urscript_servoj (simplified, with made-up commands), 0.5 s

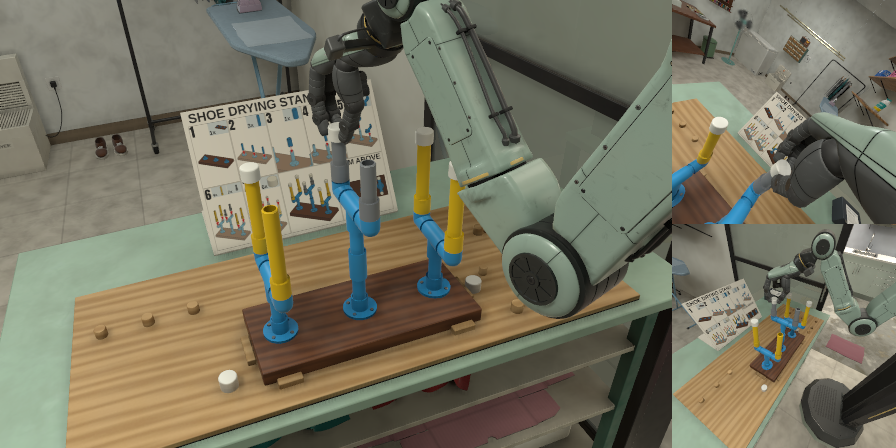R joints -8 17 125 -3 -100 3, 613 82 351, 9 1 -100, 99 6 9, 18, tips 20 39 148, 32 76 150, 8 76 150, -13 51 67. Torso joints 825. Base. Camera -80 436 695, 75 -37 -55, -47 -88 -6
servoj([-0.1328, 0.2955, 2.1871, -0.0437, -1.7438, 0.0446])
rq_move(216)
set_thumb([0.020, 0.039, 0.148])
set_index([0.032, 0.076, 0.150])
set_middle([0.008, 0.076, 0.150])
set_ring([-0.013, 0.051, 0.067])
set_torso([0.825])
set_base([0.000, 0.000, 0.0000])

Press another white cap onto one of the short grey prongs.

servoj([-0.1304, 0.3155, 2.1983, -0.0401, -1.7737, 0.0447])
rq_move(196)
set_thumb([0.020, 0.034, 0.147])
set_index([0.033, 0.082, 0.150])
set_middle([0.008, 0.083, 0.150])
set_ring([-0.013, 0.051, 0.068])
set_base([0.000, 0.000, 0.0002])
